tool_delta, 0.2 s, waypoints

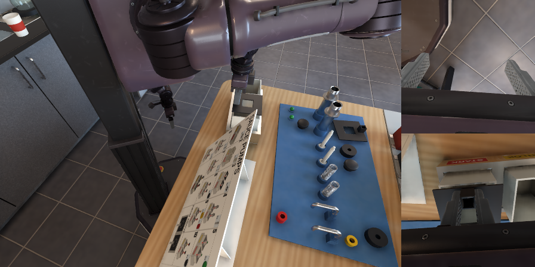R 114 525 574, 0 100 0, 20 0 98, 18. L -206 935 855, 0 100 0, -27 0 96, 110. Base. Camera 1478, -2 78 62, 100 3 0

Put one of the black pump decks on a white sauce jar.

R500498510500500500482 L500500500500500500500 B500500500
